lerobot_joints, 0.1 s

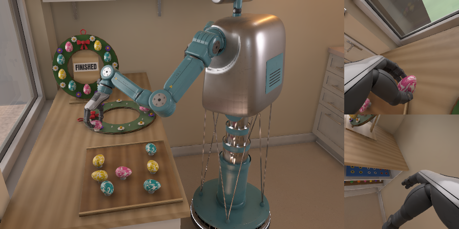R joints 30 17 -15 133 13 -115 24, 442 -203 202, 0 0 -100, 100 0 0, 96, tips 15 -12 123, 21 106 124, 4 106 125. L joints 12 46 11 98 8 -106 79, 385 593 107, -1 0 -100, 5 -100 0, 33, tips 15 -21 124, 24 -69 126, 6 -69 125. Torso joints 333. Base. Camera -621 1267 719, 58 -69 -44, -77 -64 -1
{"right_j1.pos": 29.5, "right_j2.pos": 16.5, "right_j3.pos": -14.6, "right_j4.pos": 133.5, "right_j5.pos": 13.3, "right_j6.pos": -115.2, "right_j7.pos": 24.1, "right_grip.pos": 100, "right_thumb_x.pos": 15.0, "right_thumb_y.pos": -12.0, "right_thumb_z.pos": 123.1, "right_index_x.pos": 21.2, "right_index_y.pos": 105.6, "right_index_z.pos": 124.3, "right_middle_x.pos": 4.0, "right_middle_y.pos": 106.3, "right_middle_z.pos": 125.3, "left_j1.pos": 11.9, "left_j2.pos": 45.8, "left_j3.pos": 10.8, "left_j4.pos": 98.2, "left_j5.pos": 7.5, "left_j6.pos": -106.1, "left_j7.pos": 78.7, "left_grip.pos": 34, "left_thumb_x.pos": 14.8, "left_thumb_y.pos": -21.1, "left_thumb_z.pos": 124.4, "left_index_x.pos": 23.9, "left_index_y.pos": -69.3, "left_index_z.pos": 125.5, "left_middle_x.pos": 5.9, "left_middle_y.pos": -68.8, "left_middle_z.pos": 125.0, "t1.pos": 332.6, "forward.pos": 0.0, "left.pos": 0.0, "turn_left.pos": 0.0}

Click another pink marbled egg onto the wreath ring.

{"right_j1.pos": 29.4, "right_j2.pos": 16.5, "right_j3.pos": -14.5, "right_j4.pos": 133.5, "right_j5.pos": 13.3, "right_j6.pos": -115.2, "right_j7.pos": 24.1, "right_grip.pos": 100, "right_thumb_x.pos": 15.0, "right_thumb_y.pos": -12.0, "right_thumb_z.pos": 123.1, "right_index_x.pos": 21.2, "right_index_y.pos": 105.6, "right_index_z.pos": 124.3, "right_middle_x.pos": 4.0, "right_middle_y.pos": 106.3, "right_middle_z.pos": 125.3, "left_j1.pos": 27.7, "left_j2.pos": 38.8, "left_j3.pos": 1.2, "left_j4.pos": 88.6, "left_j5.pos": -1.9, "left_j6.pos": -114.2, "left_j7.pos": 86.2, "left_grip.pos": 19, "left_thumb_x.pos": 18.1, "left_thumb_y.pos": -49.8, "left_thumb_z.pos": 115.4, "left_index_x.pos": 21.8, "left_index_y.pos": -52.5, "left_index_z.pos": 120.6, "left_middle_x.pos": 5.5, "left_middle_y.pos": -55.2, "left_middle_z.pos": 120.1, "t1.pos": 333.0, "forward.pos": 0.0, "left.pos": 0.0, "turn_left.pos": 0.0}
